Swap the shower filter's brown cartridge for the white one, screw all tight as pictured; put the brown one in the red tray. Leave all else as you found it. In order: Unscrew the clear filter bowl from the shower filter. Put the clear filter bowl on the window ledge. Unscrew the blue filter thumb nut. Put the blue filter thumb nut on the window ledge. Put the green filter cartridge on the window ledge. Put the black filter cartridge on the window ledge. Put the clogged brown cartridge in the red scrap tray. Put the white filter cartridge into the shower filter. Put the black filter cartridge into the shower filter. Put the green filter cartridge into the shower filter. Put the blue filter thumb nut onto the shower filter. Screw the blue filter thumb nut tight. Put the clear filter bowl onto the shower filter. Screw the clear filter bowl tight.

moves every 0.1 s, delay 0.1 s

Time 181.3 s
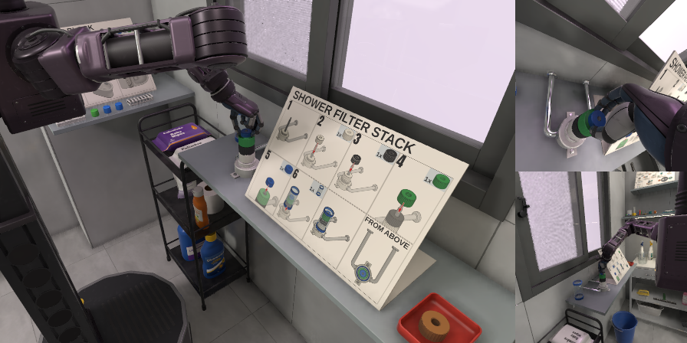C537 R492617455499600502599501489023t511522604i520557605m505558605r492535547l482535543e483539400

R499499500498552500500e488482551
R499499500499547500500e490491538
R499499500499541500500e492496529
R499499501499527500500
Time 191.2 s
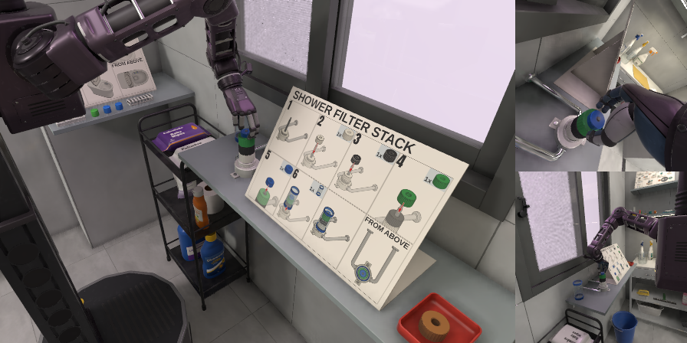C537 R492617454500600500560500420041t512512604i520567605m505566605r492535550l482534546e476526426

R498500500500456500500i500499500r500500502l500499502e508502468
R499500500500456500500e508504464
R499499501501458500500r500500502l500500501e508508459
R498499500501464500500t501501500l500500501e506510460
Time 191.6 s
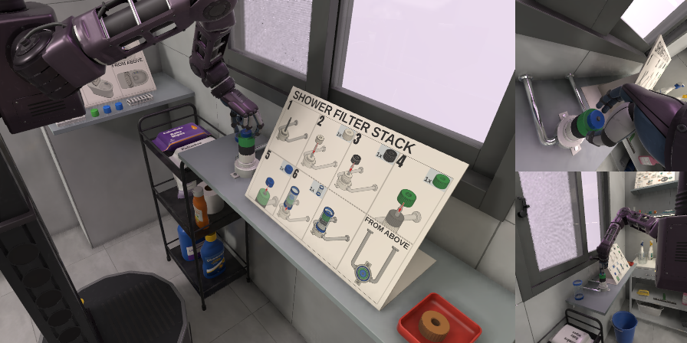C537 R492617454500600500596500472041t512512604i520566605m505566605r492534554l482532549e479526413

R498499500501471499500r500500501e504510465
R499500500500483499500
hold
R499500501500499500500
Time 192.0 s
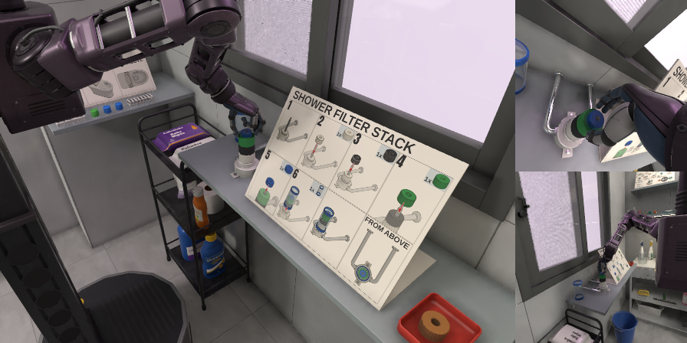C537 R492617454500600500599500513040t513513604i520566605m505566605r492534555l482532550e481530400

hold
Rt500505500i500495500m500495500
R499499500500501500500e501504496
Ri500495500m500495500e502508494
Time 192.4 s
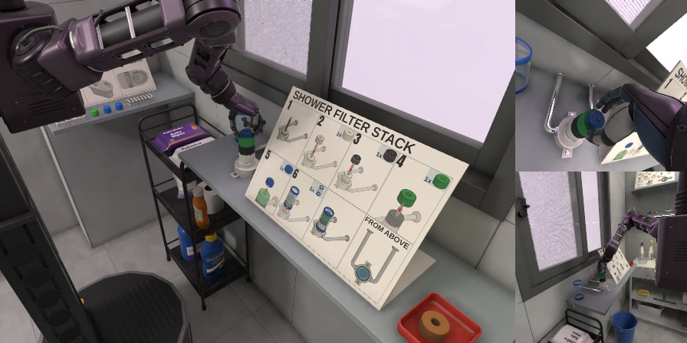C537 R492617454500600500599500515039t513514604i520565605m505565605r492534555l482532550e481530400

R499500501500501500500t500504500i500495500m500495500
Ri500495500m500495500e502507495
R499500501500501500500t500504500i500495500m500495500
Rt500504500i500495500m500499500e502507494
